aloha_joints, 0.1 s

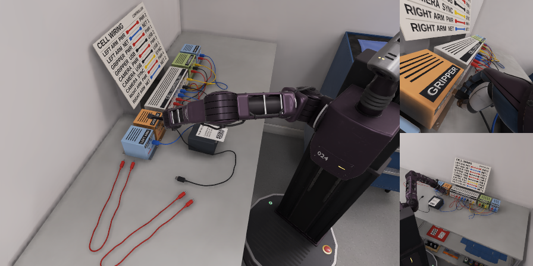R joints 109 17 129 89 -4 25 -59, 324 -595 49, 13 -30 -94, -83 -55 6, 12, tips 13 25 105, 20 51 105, 5 50 105, -9 36 47, -19 35 42. Torso joints 634. Base. Camera 743 69 831, -46 -50 -73, -74 68 0
[1.901, 0.295, 2.246, 1.562, -0.063, 0.437, -1.035, 0.15, 0.013, 0.025, 0.105, 0.020, 0.051, 0.105, 0.005, 0.050, 0.105, -0.009, 0.036, 0.047, -0.019, 0.035, 0.042, 0.634, 0.000, 0.000, 0.000]

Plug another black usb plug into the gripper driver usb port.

[1.906, 0.285, 2.245, 1.586, -0.062, 0.424, -1.033, 0.01, 0.013, 0.040, 0.100, 0.019, 0.046, 0.104, 0.005, 0.042, 0.102, -0.009, 0.036, 0.046, -0.018, 0.035, 0.042, 0.634, 0.000, 0.000, 0.000]
